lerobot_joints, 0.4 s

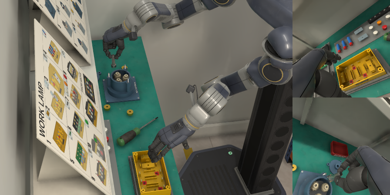R joints 44 48 -63 111 17 -104 54, 500 -221 962, 1 0 -100, 92 -40 1, 0, tips 15 36 124, 16 58 125, 7 45 63, -10 42 57, -22 41 52. L joints -49 39 76 125 -18 -100 -44, 426 247 939, 0 0 -100, -100 0 0, 96, tips 15 12 123, 21 -106 124, 4 -106 125, -13 -107 122, -28 -104 102. Torso joints 581. Base. Camera 794 1168 2146, -21 -68 -70, -96 27 3
{"right_j1.pos": 43.7, "right_j2.pos": 48.1, "right_j3.pos": -63.3, "right_j4.pos": 110.7, "right_j5.pos": 16.8, "right_j6.pos": -104.3, "right_j7.pos": 53.6, "right_grip.pos": 0, "right_thumb_x.pos": 15.2, "right_thumb_y.pos": 36.0, "right_thumb_z.pos": 124.0, "right_index_x.pos": 15.8, "right_index_y.pos": 58.1, "right_index_z.pos": 125.1, "right_middle_x.pos": 6.8, "right_middle_y.pos": 44.6, "right_middle_z.pos": 63.4, "right_ring_x.pos": -10.3, "right_ring_y.pos": 42.0, "right_ring_z.pos": 56.6, "right_little_x.pos": -21.7, "right_little_y.pos": 41.2, "right_little_z.pos": 51.6, "left_j1.pos": -49.1, "left_j2.pos": 39.3, "left_j3.pos": 76.3, "left_j4.pos": 124.9, "left_j5.pos": -17.8, "left_j6.pos": -100.0, "left_j7.pos": -43.8, "left_grip.pos": 100, "left_thumb_x.pos": 15.1, "left_thumb_y.pos": 12.0, "left_thumb_z.pos": 123.1, "left_index_x.pos": 21.1, "left_index_y.pos": -105.7, "left_index_z.pos": 124.2, "left_middle_x.pos": 4.0, "left_middle_y.pos": -106.2, "left_middle_z.pos": 125.3, "left_ring_x.pos": -12.5, "left_ring_y.pos": -106.9, "left_ring_z.pos": 121.6, "left_little_x.pos": -28.1, "left_little_y.pos": -104.4, "left_little_z.pos": 102.2, "t1.pos": 580.8, "forward.pos": 0.0, "left.pos": 0.0, "turn_left.pos": 0.0}

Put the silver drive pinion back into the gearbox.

{"right_j1.pos": 49.5, "right_j2.pos": 41.0, "right_j3.pos": -71.0, "right_j4.pos": 114.4, "right_j5.pos": 11.1, "right_j6.pos": -102.0, "right_j7.pos": 54.5, "right_grip.pos": 0, "right_thumb_x.pos": 16.1, "right_thumb_y.pos": 45.3, "right_thumb_z.pos": 121.2, "right_index_x.pos": 17.3, "right_index_y.pos": 48.4, "right_index_z.pos": 122.0, "right_middle_x.pos": 6.8, "right_middle_y.pos": 44.1, "right_middle_z.pos": 63.8, "right_ring_x.pos": -10.2, "right_ring_y.pos": 42.9, "right_ring_z.pos": 55.7, "right_little_x.pos": -21.5, "right_little_y.pos": 41.7, "right_little_z.pos": 51.1, "left_j1.pos": -49.1, "left_j2.pos": 39.3, "left_j3.pos": 76.4, "left_j4.pos": 124.9, "left_j5.pos": -17.7, "left_j6.pos": -99.9, "left_j7.pos": -43.8, "left_grip.pos": 100, "left_thumb_x.pos": 15.1, "left_thumb_y.pos": 12.0, "left_thumb_z.pos": 123.1, "left_index_x.pos": 21.1, "left_index_y.pos": -105.7, "left_index_z.pos": 124.2, "left_middle_x.pos": 4.0, "left_middle_y.pos": -106.2, "left_middle_z.pos": 125.3, "left_ring_x.pos": -12.5, "left_ring_y.pos": -106.9, "left_ring_z.pos": 121.6, "left_little_x.pos": -28.1, "left_little_y.pos": -104.4, "left_little_z.pos": 102.2, "t1.pos": 581.0, "forward.pos": 0.1, "left.pos": 0.0, "turn_left.pos": 0.0}
